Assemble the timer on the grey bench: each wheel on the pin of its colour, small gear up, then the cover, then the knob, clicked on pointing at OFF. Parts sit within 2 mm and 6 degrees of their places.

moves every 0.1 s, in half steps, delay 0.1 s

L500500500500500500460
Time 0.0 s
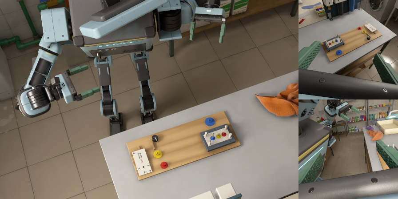C559 R434831473590507544544493411110e352889481 L545832514483550415407520530110e580857611

L495500490502498501460
L486502474502496501460
L476506456506492502460
L467508440509488504460
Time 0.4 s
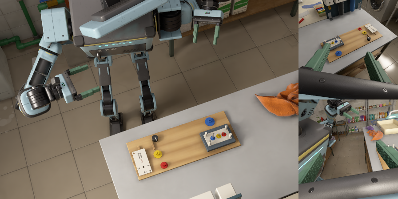C559 R434831473590507544544493411110e352889481 L543833510485551415406519528064e582854608

L464510434511486505464
L467512440508486505500
L473514449508486505500
L476514456507486504500
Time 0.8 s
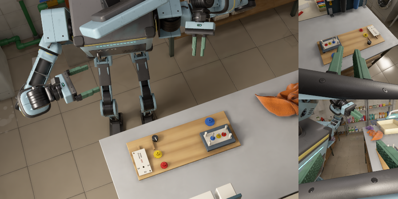C559 R434831473590507544544493411110e352889481 L536835496492557418403514520021e592847582

Re500500500 L473516456507486504500e496512356
Re500500500 L465524444511484505500e483492369
L453532426513478506500e466484354
L446542417514476507500e455482363
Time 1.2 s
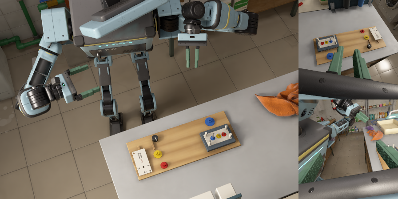C559 R434831473590507544544493411110e352889481 L529839485499562422401509508021e591850548

Re500502500 L446550415517476506500e452472395
L450552420517474506500e452464416
L451554421516474508500e448470423
L453560422516474508500e446478429
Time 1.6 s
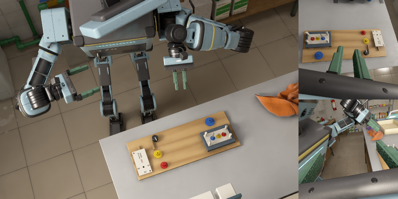C559 R434831473590507544544493411110e352889481 L518850466510572431401504489021e581844523

L456564421516476508500e447496432
L458566422512480508500e443514434
L458570425510486507500e449526443
L460576426507492504500e452530452
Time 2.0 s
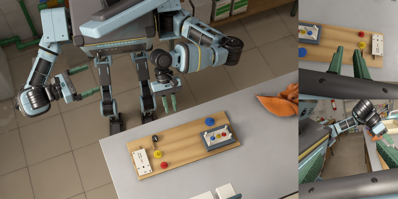C559 R434831473590507544544493411110e352889481 L508864449517579442404501473021e569842508

L463576425
L468578429
L472588429
L481584430
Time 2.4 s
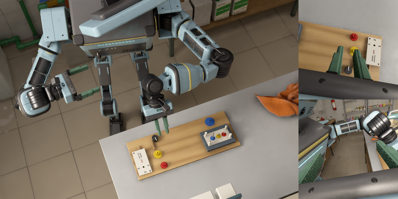C559 R434831473590507544544493411110e352889482 L500881432518581444405501470021e558850498

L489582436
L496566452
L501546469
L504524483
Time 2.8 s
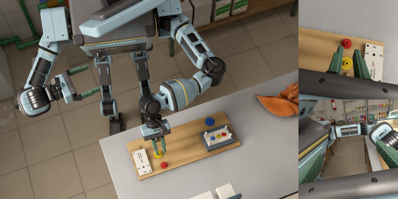C559 R434831473590507544544493411110e352889482 L498896420518581444405501470021e552858494

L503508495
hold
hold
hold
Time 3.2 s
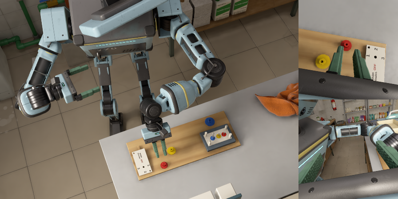C559 R434831473590507544544493411110e352889482 L499898419517581444404500471021e551860494

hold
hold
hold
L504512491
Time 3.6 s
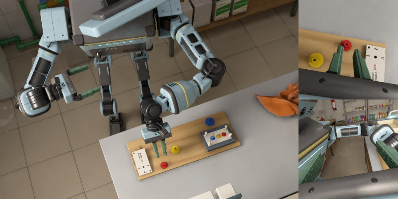C559 R434831473590507544544493411110e352889482 L499898419517581444404500471021e551860494

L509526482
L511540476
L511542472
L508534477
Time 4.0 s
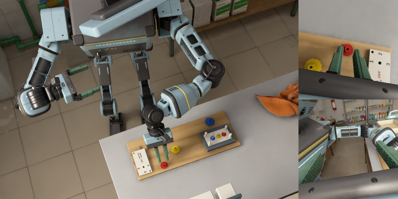C559 R434831473590507544544493411110e352889482 L501905415517581444404500470021e551863494

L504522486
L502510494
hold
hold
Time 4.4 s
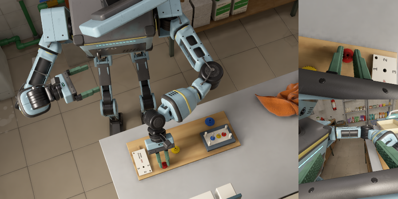C559 R434831473590507544544493411110e352889482 L502909412517581444404500471021e550865493

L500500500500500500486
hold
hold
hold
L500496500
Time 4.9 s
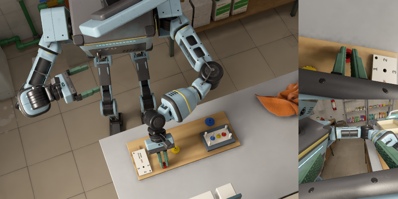C559 R434831473590507544544493411110e352889482 L502909412517581444404500471011e550865493

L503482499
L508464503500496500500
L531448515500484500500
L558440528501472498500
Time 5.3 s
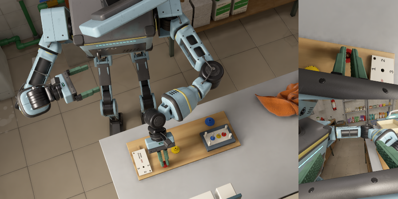C559 R434831473590507544544493411110e352889482 L502905412518581444405500470011e550863493

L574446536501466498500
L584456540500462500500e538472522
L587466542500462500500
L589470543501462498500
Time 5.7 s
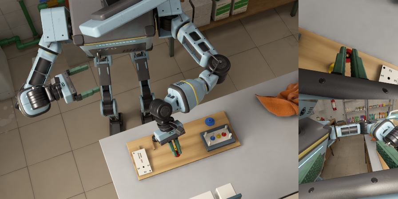C559 R434831473590507544544493411110e352889482 L517893420531581450415500447011e558858497

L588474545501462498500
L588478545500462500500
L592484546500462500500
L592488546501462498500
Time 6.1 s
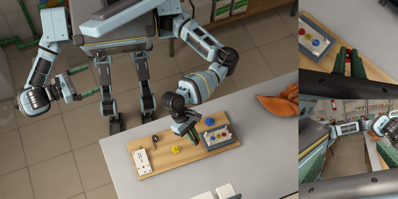C559 R434831473590507544544493411110e352889482 L537887430544581461434500425011e567855505

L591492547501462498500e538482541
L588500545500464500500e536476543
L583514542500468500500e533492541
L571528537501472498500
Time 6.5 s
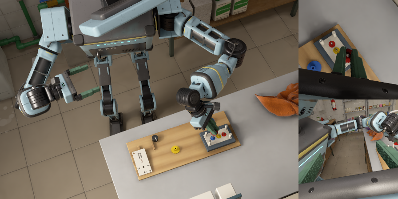C559 R434831473590507544544493411110e352888482 L557885441554580475457500410011e575852513

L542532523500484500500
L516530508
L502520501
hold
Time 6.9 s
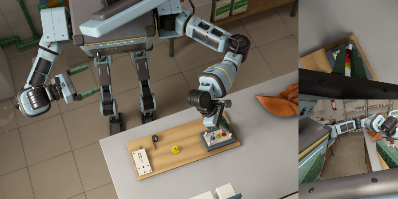C559 R434831473590507544544493411110e352889482 L567892446556581482470500405011e579855519

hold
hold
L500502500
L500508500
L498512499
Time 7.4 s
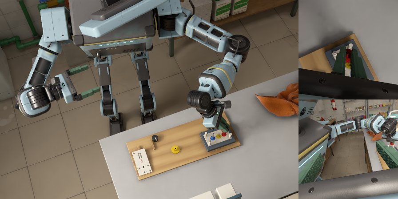C559 R434831473590507544544493411110e352889482 L567893446556580482469500405011e579855519

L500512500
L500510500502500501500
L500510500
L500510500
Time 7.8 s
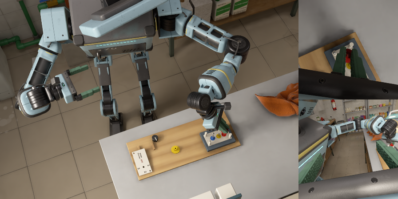C559 R434831473590507544544493411110e352889482 L567896446556581483469501405011e579856519

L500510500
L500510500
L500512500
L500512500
